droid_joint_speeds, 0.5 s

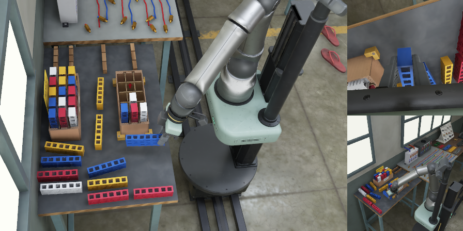R joints -71 8 -28 122 -10 36 61, 386 281 921, 31 6 -95, 16 98 11, 22. Torso joints 408. Base. Camera 562 994 2093, -16 -56 -81, -98 15 9

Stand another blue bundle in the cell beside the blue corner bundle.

[0.32, -0.19, -0.08, -0.31, 0.67, 0.56, -0.37, 0.84, 0.000, 0.000, 0.000, 0.000]
